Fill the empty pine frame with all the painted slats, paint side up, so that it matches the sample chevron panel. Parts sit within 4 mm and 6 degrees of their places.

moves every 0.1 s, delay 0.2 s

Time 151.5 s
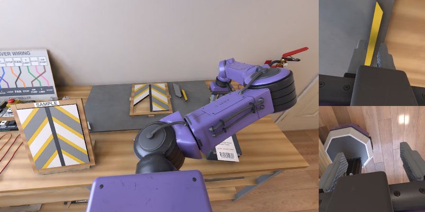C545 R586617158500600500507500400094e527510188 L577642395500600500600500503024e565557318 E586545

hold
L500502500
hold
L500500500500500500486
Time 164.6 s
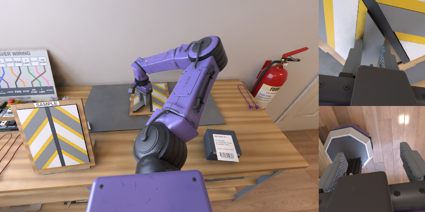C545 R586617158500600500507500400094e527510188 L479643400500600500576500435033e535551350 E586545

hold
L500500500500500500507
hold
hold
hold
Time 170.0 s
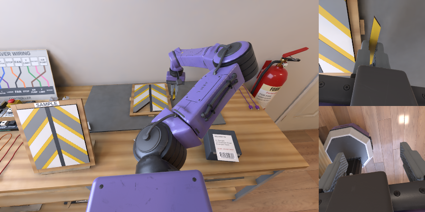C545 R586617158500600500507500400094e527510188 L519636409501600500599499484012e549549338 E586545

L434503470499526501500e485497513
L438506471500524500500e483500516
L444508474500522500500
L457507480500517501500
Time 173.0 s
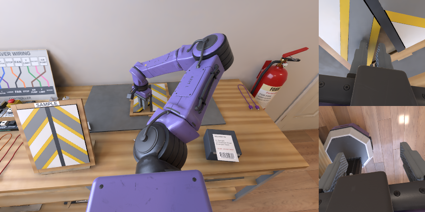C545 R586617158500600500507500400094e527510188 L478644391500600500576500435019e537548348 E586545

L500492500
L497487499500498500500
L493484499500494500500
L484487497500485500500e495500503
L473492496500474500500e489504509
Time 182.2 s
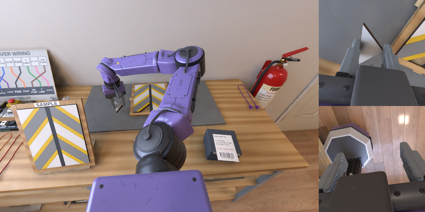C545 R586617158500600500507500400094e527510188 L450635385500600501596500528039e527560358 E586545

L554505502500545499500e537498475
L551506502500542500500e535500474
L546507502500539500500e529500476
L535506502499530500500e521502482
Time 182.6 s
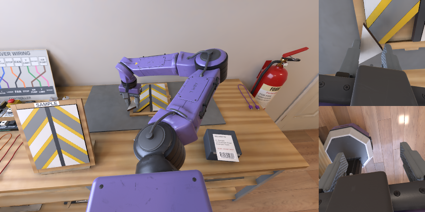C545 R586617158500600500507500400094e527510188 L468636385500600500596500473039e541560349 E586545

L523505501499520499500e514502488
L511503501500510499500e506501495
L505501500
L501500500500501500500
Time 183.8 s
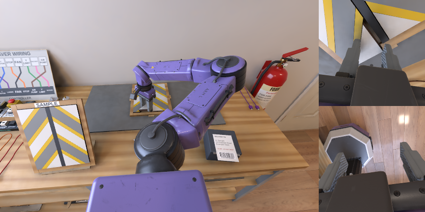C545 R586617158500600500507500400094e527510188 L483641386500600500575500434039e550561342 E586545

L501503501
L501502502
L501503502
L501504501
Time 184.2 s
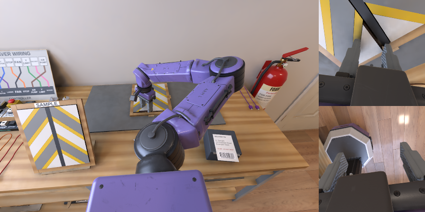C545 R586617158500600500507500400094e527510188 L483643386500600500575500434039e550562343 E586545

hold
L501502499
hold
hold
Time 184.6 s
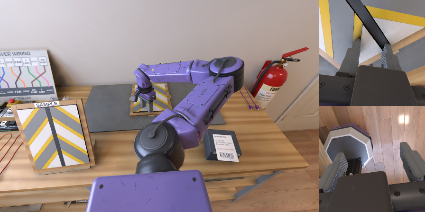C545 R586617158500600500507500400094e527510188 L483644387500600500575500434039e550562343 E586545

hold
L500500500500500500507
hold
hold
hold
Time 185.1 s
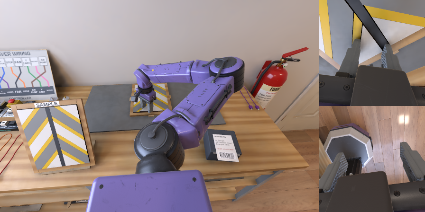C545 R586617158500600500507500400094e527510188 L483644387500600500575500434039e550562343 E586545

L500499500
L500495500
L500490499
L500484497500498500500
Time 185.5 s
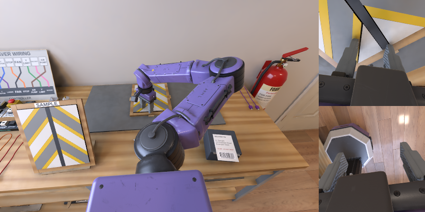C545 R586617158500600500507500400094e527510188 L484644387500600500575500434046e550562343 E586545

L500477494500496500540e504493493
L500462490500491500540e508487487
L501446485500488500540e508480482
L502434481500485500500e509474477
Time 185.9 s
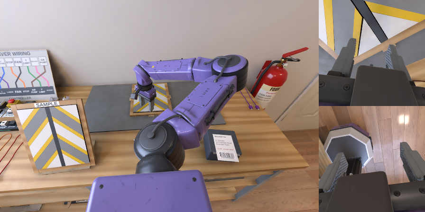C545 R586617158500600500507500400094e527510188 L484638385500600500577500436069e551560342 E586545

L502429478500484499500e507472476
L502427477500483499500e505472476
L502428478499483499500e503472476
L501431480499484500500e500473477
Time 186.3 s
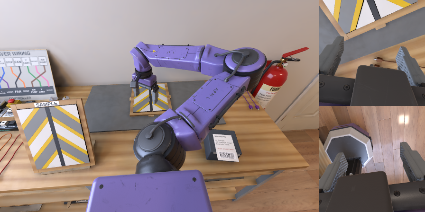C545 R586617158500600500507500400094e527510188 L484615379500600501587500451094e554552334 E586545

L501437481499486500500e498476479
L501451485499489500500e497481484
L501467490499492500500
L500483495
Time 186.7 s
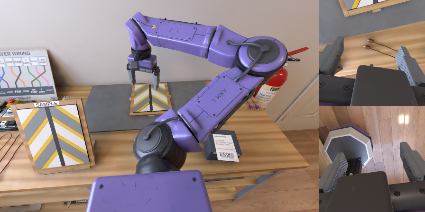C545 R586617158500600500507500400094e527510188 L485592372500600501595500468094e554543326 E586545

hold
hold
hold
L500500500
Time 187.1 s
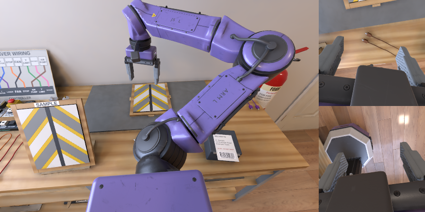C545 R586617158500600500507500400094e527510188 L485585370500600500596500473094e554539323 E586545

hold
hold
hold
hold
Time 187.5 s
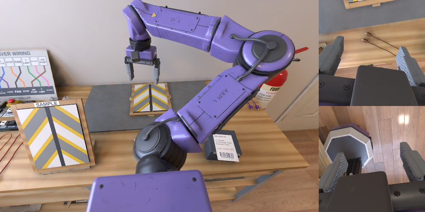C545 R586617158500600500507500400094e527510188 L485585370500600500596500473094e554539323 E586545

hold
hold
hold
hold
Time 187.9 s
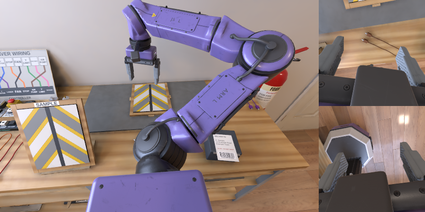C545 R586617158500600500507500400094e527510188 L485585370500600500596500473094e554539323 E586545

done
